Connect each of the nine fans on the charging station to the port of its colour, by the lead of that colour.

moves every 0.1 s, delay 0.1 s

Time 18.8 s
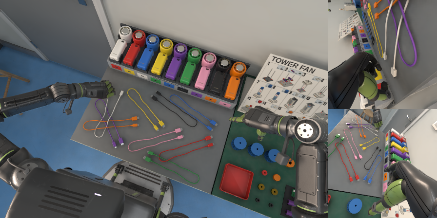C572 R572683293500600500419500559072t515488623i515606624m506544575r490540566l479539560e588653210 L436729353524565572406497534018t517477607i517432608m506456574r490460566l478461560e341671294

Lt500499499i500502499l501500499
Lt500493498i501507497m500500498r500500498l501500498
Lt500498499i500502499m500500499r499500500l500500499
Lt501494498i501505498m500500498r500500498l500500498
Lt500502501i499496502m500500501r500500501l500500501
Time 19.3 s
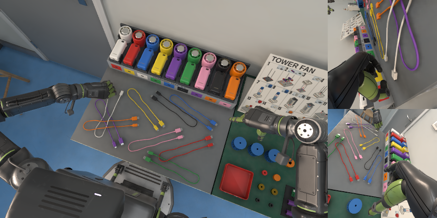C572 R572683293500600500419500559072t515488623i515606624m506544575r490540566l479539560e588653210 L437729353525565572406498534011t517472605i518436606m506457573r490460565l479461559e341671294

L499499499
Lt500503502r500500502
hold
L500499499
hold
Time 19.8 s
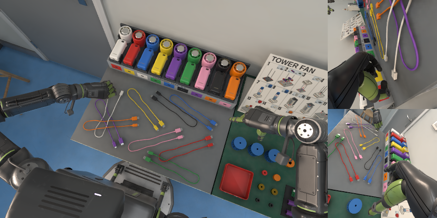C572 R572683293500600500419500559072t515488623i515606624m506544575r490540566l479539560e588653210 L437729353525565572406498534014t517474607i517433608m506457574r490460566l479461560e341671294

hold
L499503499500496500500
L499507499500491500500
L499509499499488500500
L498511499499485500500
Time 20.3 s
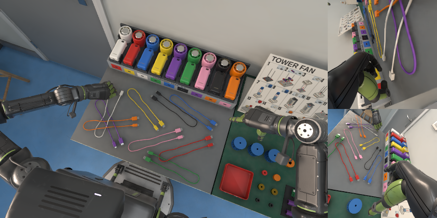C572 R572683293500600500419500559072t515488623i515606624m506544575r490540566l479539560e588653210 L436732353516566573403498523014t517474607i517433608m506457574r490460566l479461560e341674294

L498513500500483500500
L499513501500488500500
L499511502500495500500t501495500i501505500
L499506501
L498504500500499500500
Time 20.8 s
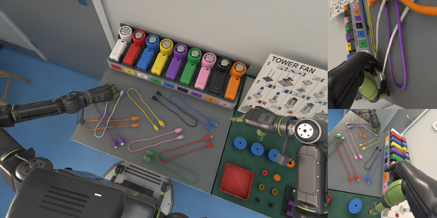C572 R572682293500600500419500559072t515488623i515606624m506544575r490540566l479539560e588653210 L436737353504566575400498507011t517472607i517434608m506457574r490460566l479461560e343680295

Li501505500
Li501505500
Lt501498500i501505500
Lt500503500i500505500
Lt500503500i500505500
Li501505500
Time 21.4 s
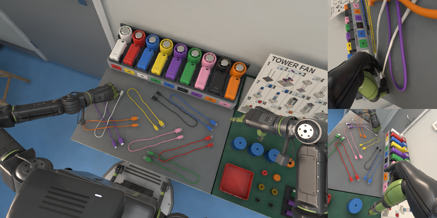C572 R572683293500600500419500559072t515488623i515606624m506544575r490540566l479539560e588653210 L436737353504566575400499506007t517470607i518438608m506457574r490460566l479461560e343680295

Lt500498499i500502499
Lt501494498i501505497m500500498r500500498l500500498
Lt501490496i502508495m500500497r500500497l501500497
L497503500t501491497i502509496m500500497r500500497
L497495500m500500497r500500497l501499497
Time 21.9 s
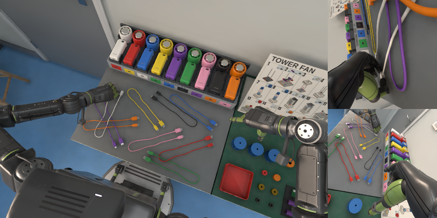C572 R572683293500600500419500559072t515488623i515606624m506544575r490540566l479539560e588653210 L436737354504566575400499506005t517468605i518439607m506457571r490460564l479461557e343680295

L497487500m500500497r500500497
L499480500t501494497m500500497r500500497l500500498
L500480499t500497498i500505498m500500497r500500497l500500498
L500488499i500504498m500500497l500500498
L499496499t500498499m500500497r500499498l500499498
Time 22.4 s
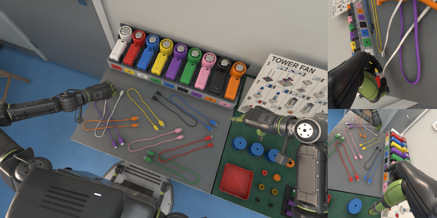C572 R572682293500600500419500559072t515488623i515606624m506544575r490540566l479539560e588653210 L435730354503566575400498506004t518468606i518440608m506457567r490460559l479460554e342677295

Lm500499498
Li501505498m500499498r499499499l500499499
L501498500t500497498r499499499l500499499
L508493499500502500500t500496498i501506497
L517488499500505500500t500495498i501507497r500499499
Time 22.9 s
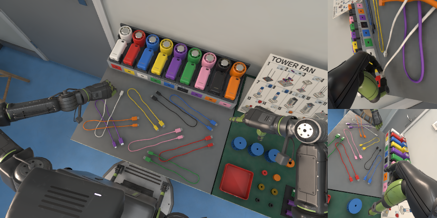C572 R572682293500600500419500559072t515488623i515606624m506544575r490540566l479539560e588653210 L436729354503566575400498506005t518468606i518440608m506456564r490459557l478459552e342677295

L527485499500508499500r500499499l500500499
L535485499500510499500m500499499
L541491498500511499500
L543498498500512499500
L541507498500512499500
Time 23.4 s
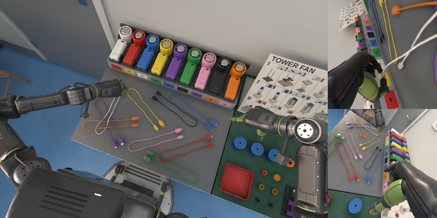C572 R572683293500600500419500559072t515488623i515606624m506544575r490540566l479539560e588653210 L455723353517566573403499523005t518468606i518440608m506455563r490458556l478458551e353680307

L536513499500510499500
L526514498500507500500
L517510499500505500500
L508505499500503499500
hold
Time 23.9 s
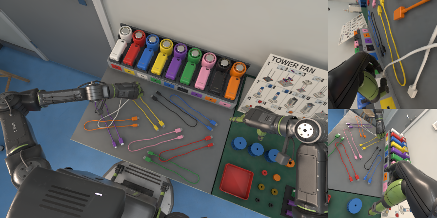C572 R572683293500600500419500559072t515488623i515606624m506544575r490540566l479539560e588653210 L471730353528566569407500537005t518468606i518440608m506455563r490458556l478458551e363685313

hold
hold
hold
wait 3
L501498510t500493496i502509496r500499499
L505497519t500492496
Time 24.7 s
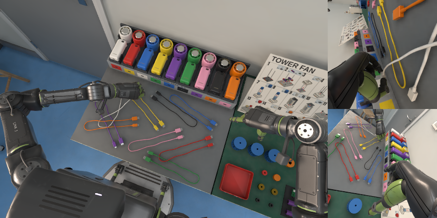C572 R572683293500600500419500559072t515488623i515606624m506544575r490540566l479539560e588653210 L471730353529566569407500538005t518468606i518440608m506455563r490458556l478458551e363685313

L507497521
L506497518
L502498510500499499500
L500498503
hold
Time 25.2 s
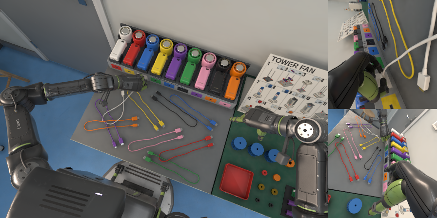C572 R573683293500600500419500559072t515488623i515606624m506544575r490540566l479539560e588653210 L474729362528566569407501537005t517468606i519440608m506455563r490457556l478458551e367682317

L499499499
hold
hold
L499500499500500497500
L500501499499500494500
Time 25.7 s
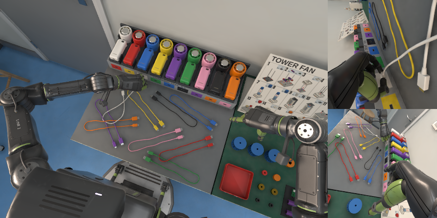C572 R573683293500600500419500559072t515488623i515606624m506544575r490540566l479539560e588653210 L474729362530565570407503537005t517468606i519440608m506455563r490457556l478458551e367683317

L500501500
L501500501
L500500501
L499499501
L499499500
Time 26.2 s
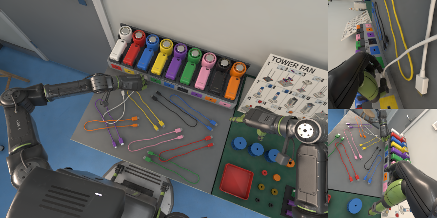C572 R572683293500600500419500559072t515488623i515606624m506544575r490540566l479539560e588653210 L474730363532565569407506537005t517468606i519440608m506455563r490457556l478458551e367683316

L501499500500500499500
L500499500498500495500
L498499500497500493500
L497500501500500499500
L498499501503500506500
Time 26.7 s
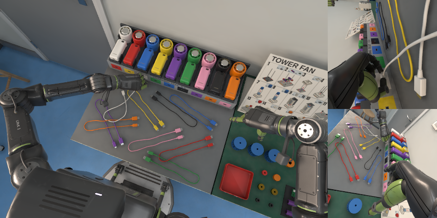C572 R572683293500600500419500559072t515488623i515606624m506544575r490540566l479539560e588653210 L474730363535565568408511537005t517467606i519440608m506455563r490457556l478458551e366683316

L500499500503500509500
L501499500503500508500
L501499500501500501500
L501499500498500494500t501491496i501511494
L499499501497500492500t502489495i502513493
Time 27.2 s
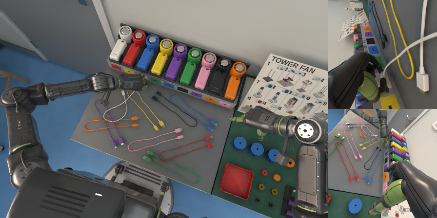C572 R572683293500600500419500559072t515488623i515606624m506544575r490540566l479539560e588653210 L475730363531565569407505537005t517468606i518440608m506455563r490457556l478458551e368684317

L498499501498500494500t502487494i503514492
L498499501500500499500t502485492i503516490
L500500501501500503500t501486493i499514491
L500499500501500503500t502490495i495510494m500500499l500499500
hold
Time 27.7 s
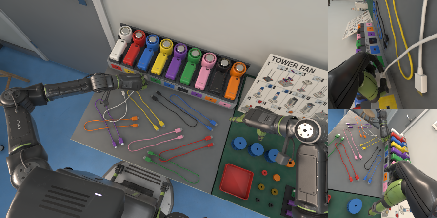C572 R572683293500600500419500559072t515488623i515606624m506544575r490540566l479539560e588653210 L475730363533565569407507537005t518468607i519440608m506455562r490457556l478458551e367683317

Lt502488494i502512493
Lt502487493i503514492m500500501l501500500
Lt501484491i503516490
L500499500498499499500t501482490i503517489
L501499498497499500500
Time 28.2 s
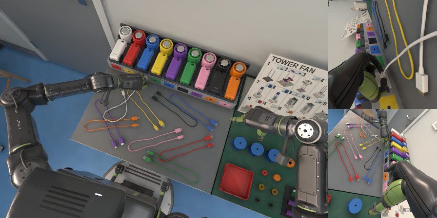C572 R572683293500600500419500559072t515488623i515606624m506544575r490540566l479539560e588653210 L475730363532566568407508537005t518468607i520440608m506455563r490457556l478458551e367683317

L501499498499500503500
L500499499502500507500
L500499500503500509500
L501499500503500508500t502484491i502516490
L501499500501500502500t502487493i502514492
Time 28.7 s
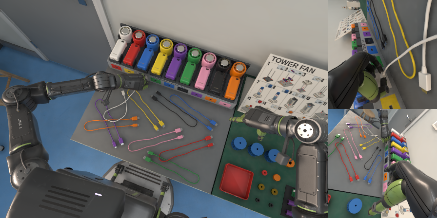C572 R572683293500600500419500559072t515488623i515606624m506544575r490540566l479539560e588653210 L475730363524567570407496536005t518468607i519440608m506455563r490457556l478458551e370682319

L501499500498500494500t502485492i502515491
L500499501496500490500t501483491i502516490
L499499501497500491500t501482490i502517489
L499499502500500498500
L499500502502500505500
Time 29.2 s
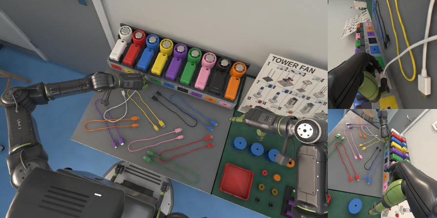C572 R572683293500600500419500559072t515488623i515606624m506544575r490540566l479539560e588653210 L475730363531567568407506536005t519468607i519440608m506455563r490457556l478458551e368683317

L500499502502500505500
hold
L500500502501500503500
L500500503502500504500
L500500503500500501500
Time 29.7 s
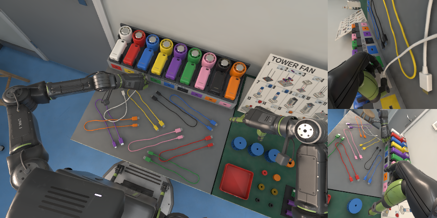C572 R572682293500600500419500559072t515488623i515606624m506544575r490540566l479539560e588653210 L475730364526567569407498536005t519468607i519440608m506455563r490457556l478458551e370682319

L500500504499500497500
L500500504499500497500
hold
L500499503500500499500
hold
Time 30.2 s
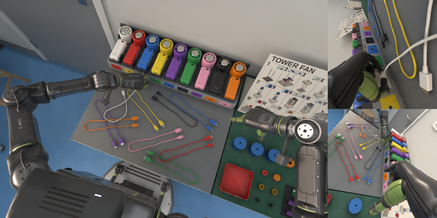C572 R572683293500600500419500559072t515488623i515606624m506544575r490540566l479539560e588653210 L475730364528568568407501537005t519468606i519440608m506455563r490457556l478458551e370682318

hold
hold
L500500503499500501500
L500500503498500503500t501479488i504520486
L500500505498500503500t501479487
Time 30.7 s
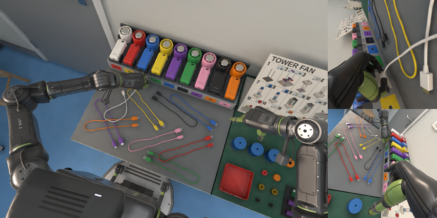C572 R572682293500600500419500559072t515488623i515606624m506544575r490540566l479539560e588653210 L475730364526569567407500537005t519468606i519440608m506455563r490457556l478458551e370682319

L500501506500500502500t501478487i504521486
L500501508501500502500
L500501509
L500500508500500499500
L499499505499500497500
